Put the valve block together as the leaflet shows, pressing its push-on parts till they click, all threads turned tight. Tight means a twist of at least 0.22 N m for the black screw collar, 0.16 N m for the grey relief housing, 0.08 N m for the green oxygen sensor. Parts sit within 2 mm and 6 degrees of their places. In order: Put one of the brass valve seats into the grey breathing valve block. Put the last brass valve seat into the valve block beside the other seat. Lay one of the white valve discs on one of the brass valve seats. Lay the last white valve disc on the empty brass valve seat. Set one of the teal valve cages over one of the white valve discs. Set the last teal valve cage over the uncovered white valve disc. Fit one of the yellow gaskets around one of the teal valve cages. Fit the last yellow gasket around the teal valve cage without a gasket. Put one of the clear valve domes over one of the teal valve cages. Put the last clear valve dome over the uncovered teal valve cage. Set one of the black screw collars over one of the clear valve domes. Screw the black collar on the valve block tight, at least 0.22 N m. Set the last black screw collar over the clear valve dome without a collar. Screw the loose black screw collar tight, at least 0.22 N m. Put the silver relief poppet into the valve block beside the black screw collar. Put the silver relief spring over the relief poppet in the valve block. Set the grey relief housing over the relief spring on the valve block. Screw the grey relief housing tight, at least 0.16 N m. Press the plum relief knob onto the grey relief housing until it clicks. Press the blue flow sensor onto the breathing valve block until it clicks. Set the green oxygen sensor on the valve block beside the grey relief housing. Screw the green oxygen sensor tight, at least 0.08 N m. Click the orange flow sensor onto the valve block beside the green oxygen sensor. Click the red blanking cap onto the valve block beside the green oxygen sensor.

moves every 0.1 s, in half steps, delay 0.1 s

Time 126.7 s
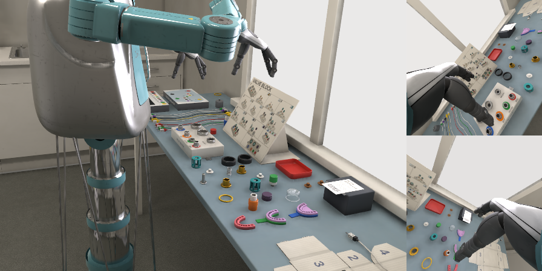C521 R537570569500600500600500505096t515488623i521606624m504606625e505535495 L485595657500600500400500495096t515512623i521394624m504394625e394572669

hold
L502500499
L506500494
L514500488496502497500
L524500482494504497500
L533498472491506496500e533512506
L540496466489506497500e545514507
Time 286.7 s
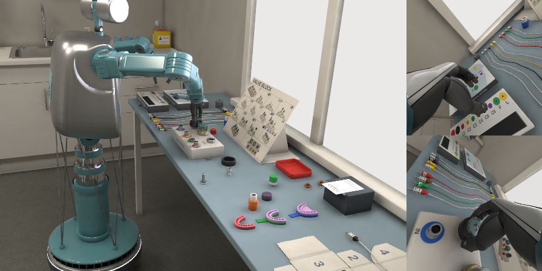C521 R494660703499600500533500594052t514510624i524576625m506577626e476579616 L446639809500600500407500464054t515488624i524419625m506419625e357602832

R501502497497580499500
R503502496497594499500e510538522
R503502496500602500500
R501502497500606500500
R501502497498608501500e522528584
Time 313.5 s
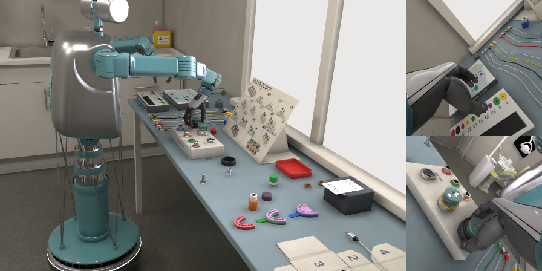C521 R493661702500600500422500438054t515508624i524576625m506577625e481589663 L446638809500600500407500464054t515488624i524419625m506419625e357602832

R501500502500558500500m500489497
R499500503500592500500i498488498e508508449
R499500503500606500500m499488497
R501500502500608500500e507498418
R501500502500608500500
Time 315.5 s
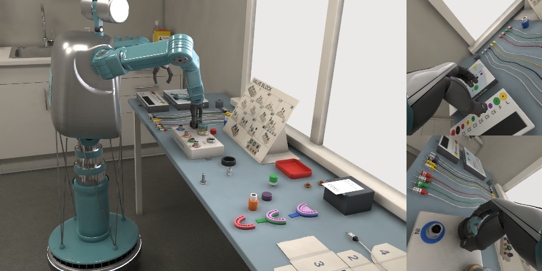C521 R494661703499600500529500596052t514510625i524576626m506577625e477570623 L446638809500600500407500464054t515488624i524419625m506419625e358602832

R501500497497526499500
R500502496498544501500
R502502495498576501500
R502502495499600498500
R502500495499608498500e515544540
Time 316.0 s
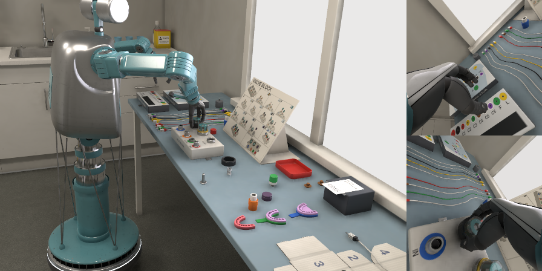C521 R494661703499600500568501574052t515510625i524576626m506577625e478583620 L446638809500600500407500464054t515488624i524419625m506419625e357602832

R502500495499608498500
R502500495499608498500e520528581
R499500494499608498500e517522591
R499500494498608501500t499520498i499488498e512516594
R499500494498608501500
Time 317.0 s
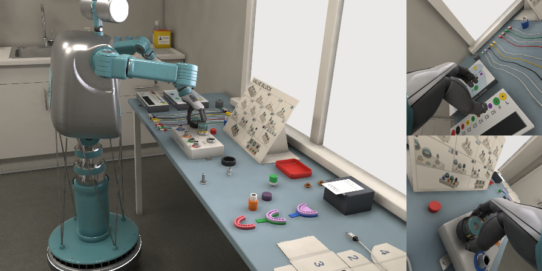C521 R494661701500600500571500429048t503512623i526575626m506574625e482593651 L446638809500600500407500464054t515488624i524419625m506419625e358602832

hold
Rt515514500i497491499m499494499
R501498506502500499500t504504501i499497500m500498500
R504498507502496499500t498499500i501500500m500501500
R503500505503494501500t499498500i501501500m500502500
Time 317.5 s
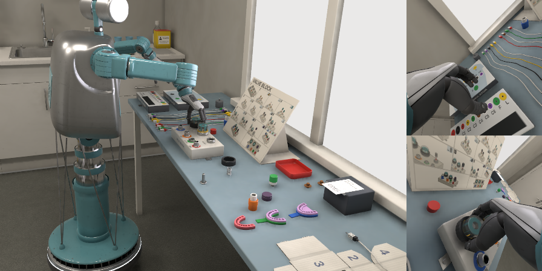C521 R494661701500600500572500430050t504511624i525577626m506575625e482592650 L446638809500600500407500464054t515488624i524419625m506419625e357602832

R501500506501492502500t500498500i501501500m500502500
R500500504500488500500t501498500i501502500m500502500
R499498503500484500500t503495500i500508499m500508500
R500488500t507495500i499510499m500511499
R500474500500496500500t508498500i498507499m500510499
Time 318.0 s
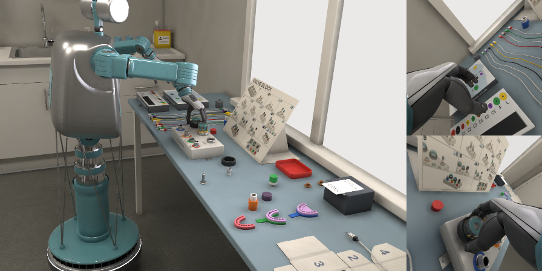C521 R494661702500600500578500437060t505507624i527582626m506581626e482591649 L446638809500600500407500464054t515488624i524419625m506419625e357602832

R500458500t507501501i498502500m500504500e503466496
R503444496t505502500m500499500e503444496
R510430481e500424479
R518428462t502501500e496424461
R531450437e493450430
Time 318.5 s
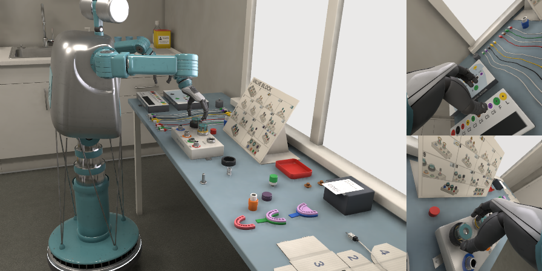C521 R496647699500600500578500438065t514507624i524586625m506587625e482577645 L446638809500600500407500464054t515488624i524419625m506419625e357602832

R541480417e490478412
R548502406e485496408
R547512405e480504408
R546516406e476508412
R546516406e472512417
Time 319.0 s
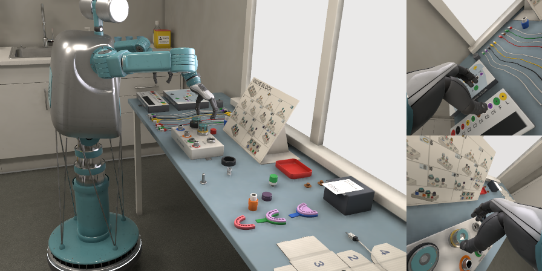C521 R507644677500600500578500438065t514507624i524586625m506586625e478575621 L446638809500600500407500464054t515488624i524419625m506419625e357602832

R546516406e466520416
R546516403e463520422
R547516405e463514434
R547516405e462512441
R546518406e463510447
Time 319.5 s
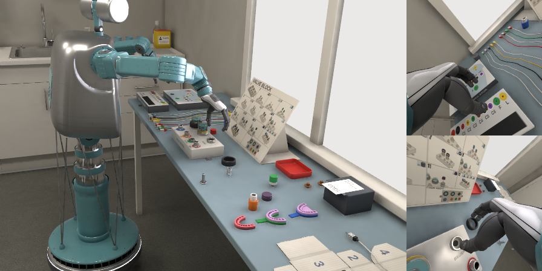C521 R519648652500600500578500438064t514507624i524586625m506586625e468579603 L446638809500600500407500464054t515488624i524419625m506419625e357601832

R543522409e469512458
R538528421e476512470
R531534437
R516538463
R507536487
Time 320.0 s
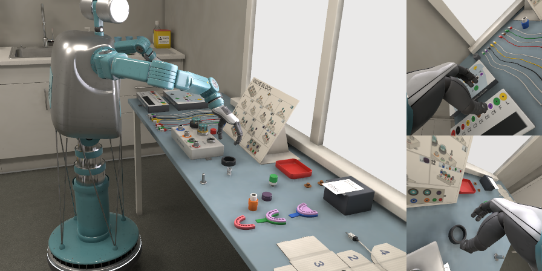C521 R528655632500600500578500438064t514507624i524586625m506586625e463582596 L446638809500600500407500464054t515488624i524419625m506419625e357602832

R503522501
hold
hold
hold
hold
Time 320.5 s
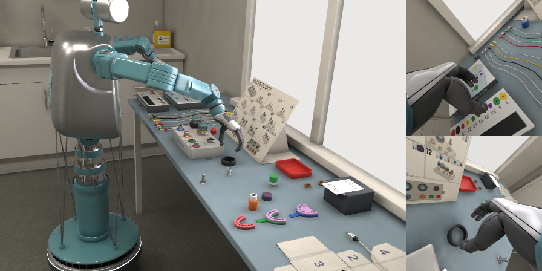C521 R529659631500600500578500438064t514507624i524586625m506586625e464583596 L446638809500600500407500464054t515488624i524419625m506419625e357602832

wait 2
R498518501t501497500i499503500m500503500
R498536501t501496500i499504500m500504500
R498550501
R499550503t500498500
R499546503
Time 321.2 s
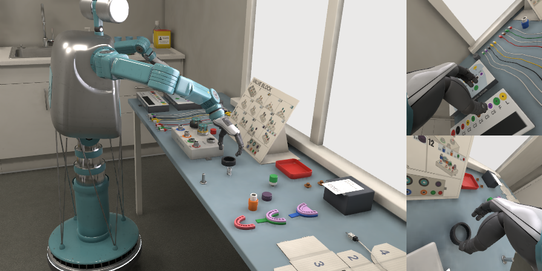C521 R528667632500600500578500438071t515504624i523590625m506590625e465587598 L446638809500600500407500464054t515488624i524419625m506419625e357602832

R498538501
R500530500
R500522500
hold
hold
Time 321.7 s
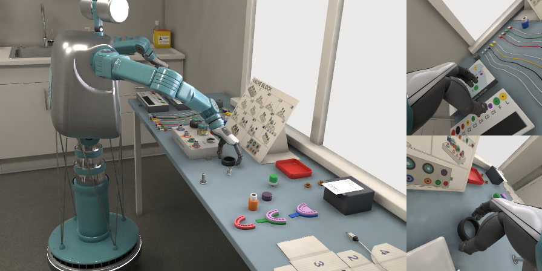C521 R528675632500600500578500438072t515503624i523590625m506590625e467589600 L446638809500600500407500464054t515488624i524419625m506419625e357602832

R500500500
Re500494500
hold
hold
hold
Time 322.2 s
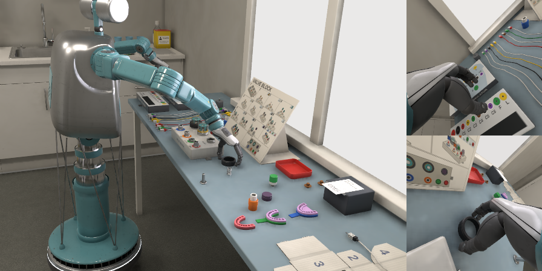C521 R528675632500600500578500438072t515503624i523590625m506590625e467589601 L446638809500600500407500464054t515488624i524419625m506419625e357602832

Rt500506500i500495500m500495500
hold
Rt500506500m500495500
Rt500505500i500495500m500495500
Rt500505500i500495500m500495500
Rt500505500i500495500m500495500
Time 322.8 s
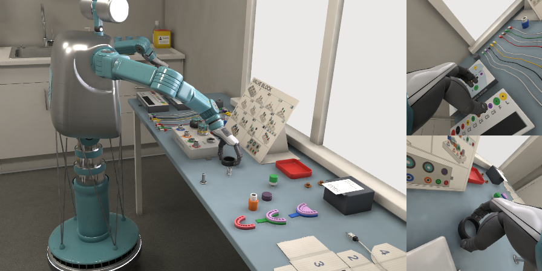C521 R528675632500600500578500438057t515511624i523583625m506583625e467589601 L446638809500600500407500464054t515488624i524419625m506419625e357602832

Rt500499500i500495500m500495500
Rt500504500i500499500m500499500
Rt500512499i500496499m500496499
Rt501521497i500493499m500494498
Rt501521497i499491499m500492498
Rt501521497i499489499m500489498
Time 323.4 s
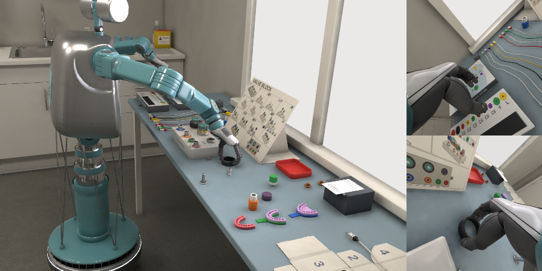C521 R528675632500600500578500438053t515514624i524581625m506581625e467589601 L446638809500600500407500464054t515488624i524419625m506419625e357602832

hold
hold
R500488500
R500476500
R500458500
R498446501
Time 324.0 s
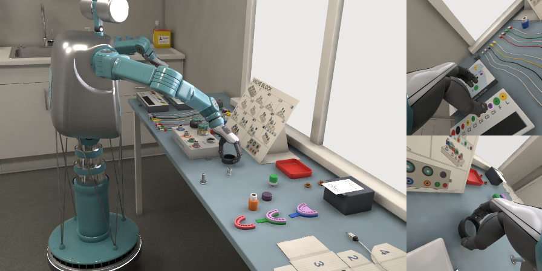C521 R528671632500600500578500438052t515513624i524581625m506581625e466587599 L446638809500600500407500464054t515488624i524419625m506419625e357602832

R493428513500494500500
R484420529500486500500e486470483
R474428551500480500500e493470492
R463444569500474500500
R455464583501472502500
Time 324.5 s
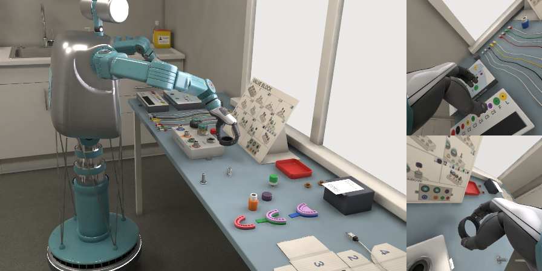C521 R523653642500600500586500449052t515513624i524581625m506581625e463581596 L446638809500600500407500464054t515488624i524419625m506419625e357602832

R451474589501472502500
R451480592500472500500
R451480592500470500500e526484538
R452480591501470502500
R451480589501472502500
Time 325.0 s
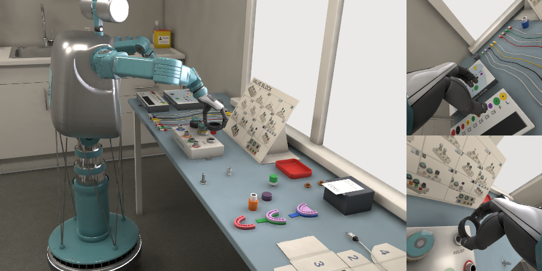C521 R511647665500600500596500473052t515513624i524581625m506581625e469578603 L446638809500600500407500464054t515488624i524419625m506419625e357601832

R455486583501474502500
R462492572500478500500e525490545
R475504549500482500500e518494536
R486514528500482500500t502521497
R495512512501452502500
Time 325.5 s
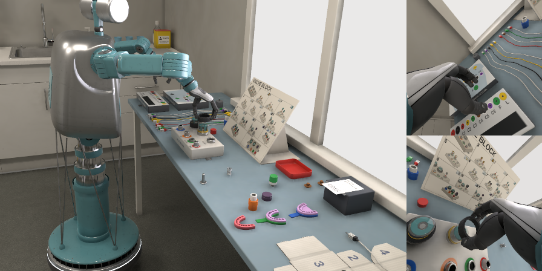C521 R502646681500600500600500492052t515513624i524581625m506581625e474577612 L446638809500600500407500464054t515488624i524419625m506419625e357602832

R497508502501418502500
R499502498500398500500e452502422
R499500498502396499500
R502498499503408501500
R503498498503420501500
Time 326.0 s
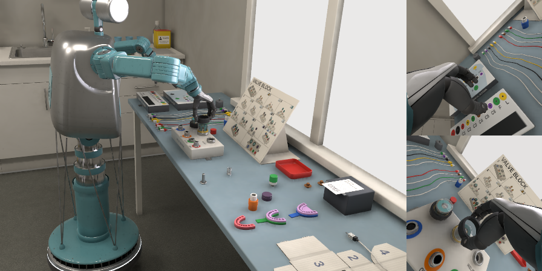C521 R501647681499600499574501567052t516513624i524581625m506580625e465577598 L446638809500600500407500464054t515488624i524419625m506419625e357602832

R502498499502426499500e494484494
R502498499502430499500e501494502
R503498501500432500500
R502500499500432500500
R499500498500424500500
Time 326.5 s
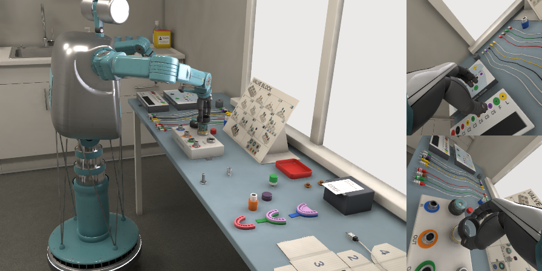C521 R502647681499600499521501598052t516514624i524581625m506580625e465578599 L446638809500600500407500464054t515488624i524419625m506419625e358602832

R498500501500416500500
R499500503500408500500
R499500503500400500500e543516568
R498500501502396499500
R498500501502394499500e543506588
